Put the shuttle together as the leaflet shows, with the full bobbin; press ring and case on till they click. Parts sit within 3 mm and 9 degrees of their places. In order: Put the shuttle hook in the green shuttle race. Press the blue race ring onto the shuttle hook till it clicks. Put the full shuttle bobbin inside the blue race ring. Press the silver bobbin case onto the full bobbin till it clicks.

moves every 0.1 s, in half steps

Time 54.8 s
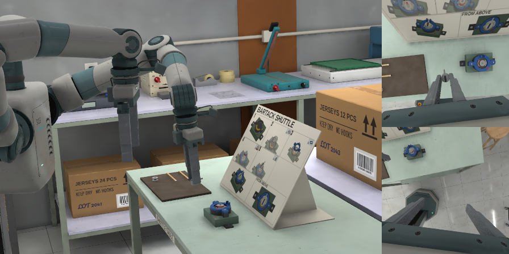C513 R458602620500600500498500400128e389526572 L496651704508600504538501408024e468559784

L582500366501508493500
L578500372499508494500
L571502386500508496500
L560504405
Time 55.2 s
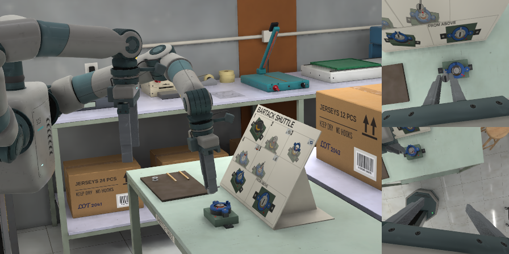C513 R458602620500600500498500400128e389526572 L508651685510599505534501406024e471565762

L542514433
L525524462
L511524486
hold
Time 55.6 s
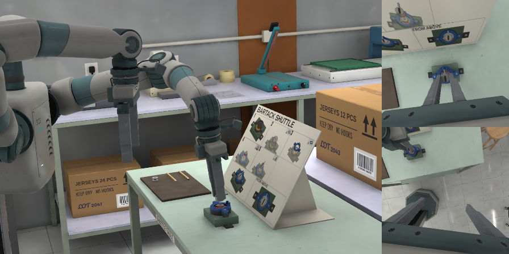C513 R458602620500600500498500400128e389526572 L512655678511599505533501406024e471570752

hold
L498500501
hold
hold
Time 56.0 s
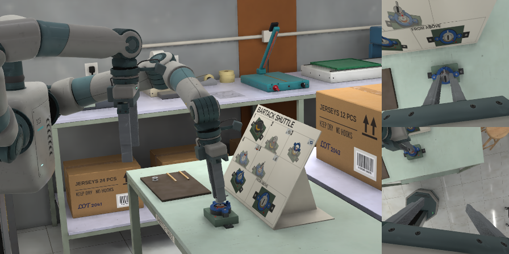C513 R458602620500600500498500400128e389526572 L512655678511599504533500406024e471570752

L496502502500502500500e499500494
L496506502
L496510502
L497512503
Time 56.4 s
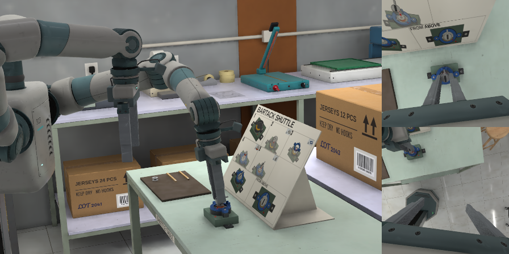C513 R458602620500600500498500400128e389526572 L512656678511599504533500405024e471570752

L499510503
L499508503
L502504504
L499504503
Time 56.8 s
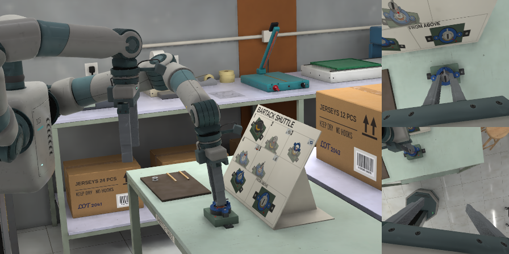C513 R458602620500600500498500400128e389526572 L512658678511599504533500405024e471571752

L499502503
L499504503
hold
L496502502
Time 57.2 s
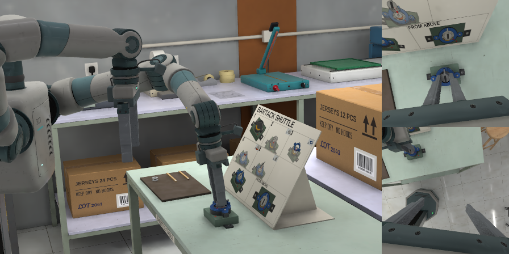C513 R458602620500600500498500400128e389526572 L512659678511599504533500405024e472571752

L496500502496502506500
L496500502495502513500
L499500503493500519500
L499500503493500519500
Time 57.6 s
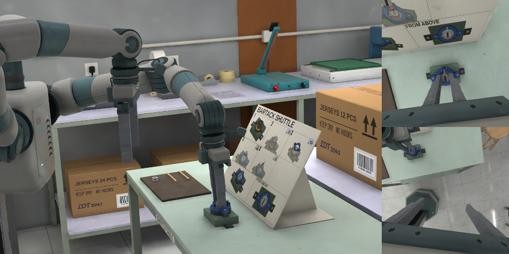C513 R458602620500600500498500400128e389526572 L512659678505600502532500405024e472574752

L499502503493500514500
L498502501497500508500
hold
hold
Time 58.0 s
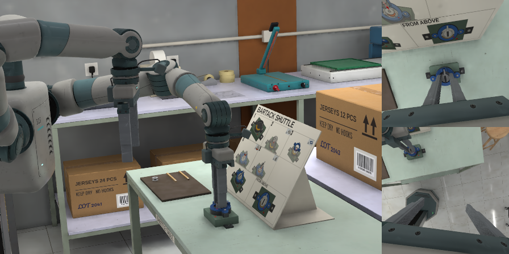C513 R458602621500600500498500400128e389526572 L512660678500600500532500405024e473576752

hold
L499498503
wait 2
L499498503500500500510
L499498503500500500508
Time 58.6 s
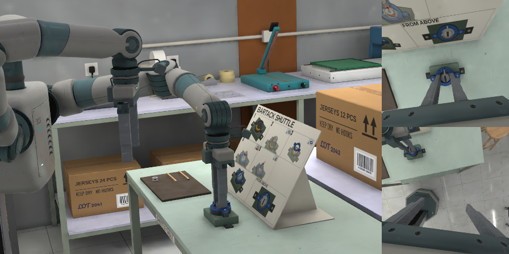C513 R458602620500600500498500400128e389526572 L513660678500600500532500405034e473576752

hold
hold
L496492502
L496484502
L496478502
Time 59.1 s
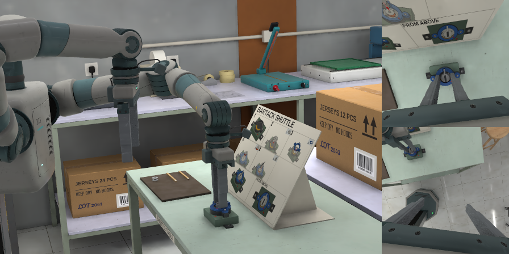C513 R458602620500600500498500400128e389526572 L512659678500600500532500405032e473576752

hold
hold
hold
hold
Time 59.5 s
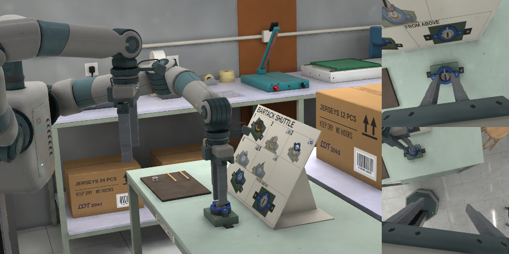C513 R458602620500600500498500400128e389526572 L512657678500600500532500405032e472575752

L497498503500500500468
hold
hold
L498498501
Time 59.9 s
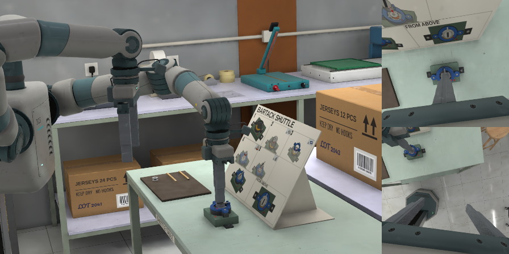C513 R458602620500600500498500400128e389526572 L512657678500600501532501405000e472575752

hold
L498500501
L498504501
L499508503
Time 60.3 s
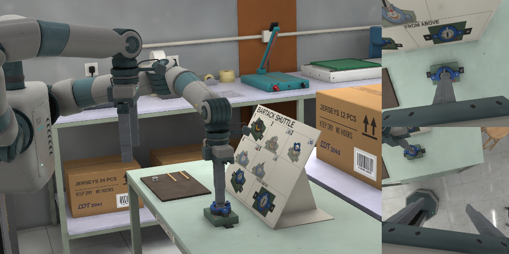C513 R458602620500600500498500400128e389526572 L512658678500600501532501405000e472575752

L497512503
L497514503
L497518503
L497524503
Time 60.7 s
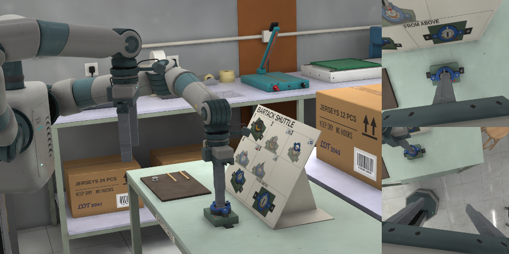C513 R458602621500600500498500400128e389526572 L512658678500600500532500405000e473576752

L497532503
L499536503
L499540503
L499542503
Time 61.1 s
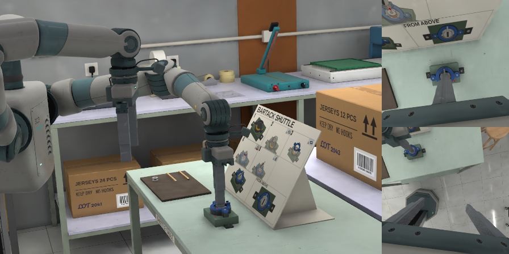C513 R457602621500600500498500400128e389526572 L512659678501600500532500405000e473576752

hold
L499532503
L499520503
L499510503
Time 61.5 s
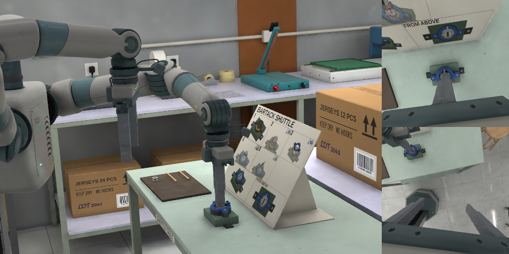C513 R458602621500600500498500400128e389526572 L512659678500600500532500405000e473577752

L499502503
L497500503
hold
hold
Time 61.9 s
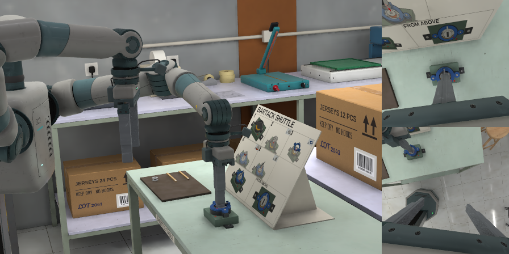C513 R458602620500600500498500400128e389526572 L512658678500600501532501405000e473576752

hold
L499484503499500498540
L497462503500500500540
L494432505500500500540
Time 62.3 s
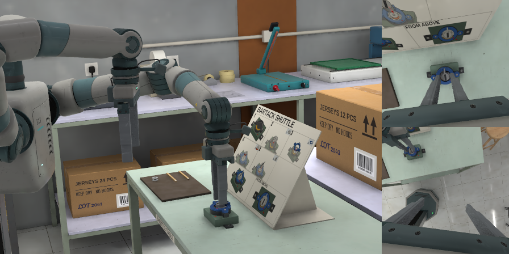C513 R458602620500600500498500400128e389526572 L513656678500600500532500405040e472575752

L486408508500500500537
L475396513
L465396520
L461408525
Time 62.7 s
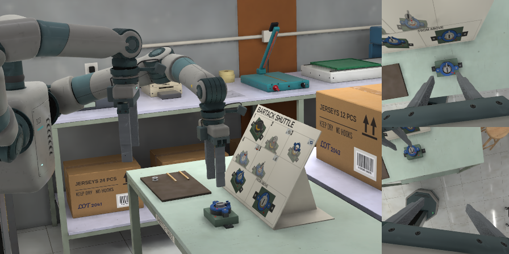C513 R458602620500600500498500400128e389526572 L509641680500600500532500405067e471566755

L462424526
L469442523
L475456518
L483472510
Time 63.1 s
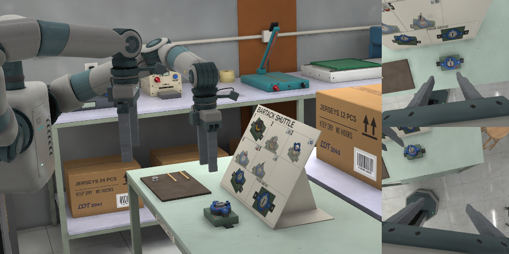C513 R458602621500600500498500400128e389526572 L505632683500600500532500405067e469559760

hold
hold
hold
hold
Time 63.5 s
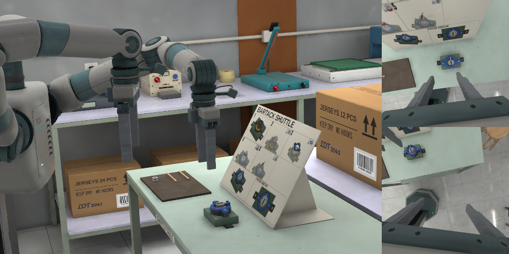C513 R458602620500600500498500400128e389526572 L504631683500600501532501405067e469558761

hold
hold
hold
hold
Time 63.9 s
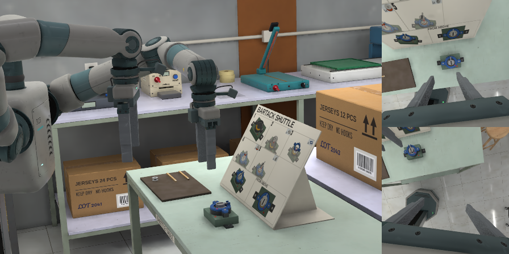C513 R458602620500600500498500400128e389526572 L504631683500600501532501405067e469558761

hold
hold
hold
hold
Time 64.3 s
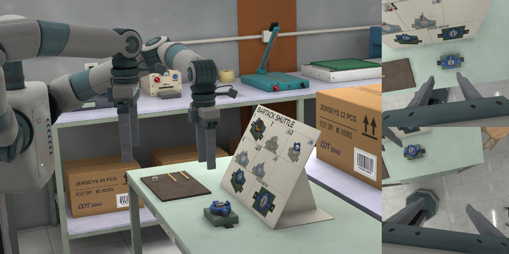C513 R458602620500600500498500400128e389526572 L504631683500600501532501405067e469558761

done
